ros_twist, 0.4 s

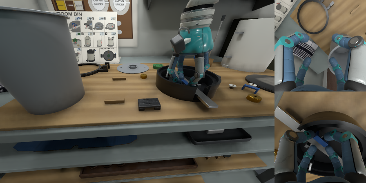R 422 -140 49, 0 -11 -99, 100 7 -1, 35, tips 0 -24 123, 19 0 121, 0 24 123, -19 0 120. L 518 238 284, 21 0 -98, 9 -100 2, 62, tips 0 38 123, 37 0 123, 0 -37 123, -37 0 123. Base. Head 0 32. Camera 167 0 167, 85 0 -52, 0 -100 0

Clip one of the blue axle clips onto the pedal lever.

right_twist: {linear: {x: 0.000, y: 0.000, z: 0.011}, angular: {x: 0.01, y: 0.00, z: 0.00}}
right_gripper: {position: 0.016}
right_thumb: {thumb_x: 0.000, thumb_y: 0.022, thumb_z: 0.000}
right_index: {index_x: -0.021, index_y: 0.000, index_z: 0.003}
right_middle: {middle_x: 0.000, middle_y: -0.024, middle_z: 0.000}
right_ring: {ring_x: 0.020, ring_y: 0.000, ring_z: 0.003}
left_twist: {linear: {x: 0.000, y: 0.000, z: 0.000}, angular: {x: 0.00, y: 0.00, z: 0.00}}
left_gripper: {position: 0.062}
left_thumb: {thumb_x: 0.000, thumb_y: 0.000, thumb_z: 0.000}
left_index: {index_x: 0.000, index_y: 0.000, index_z: 0.000}
left_middle: {middle_x: 0.000, middle_y: 0.000, middle_z: 0.000}
left_ring: {ring_x: 0.000, ring_y: 0.000, ring_z: 0.000}
cmd_vel: {linear: {x: 0.000, y: 0.000}, angular: {z: 0.000}}
head: {pan: 0.00, tilt: 0.00}
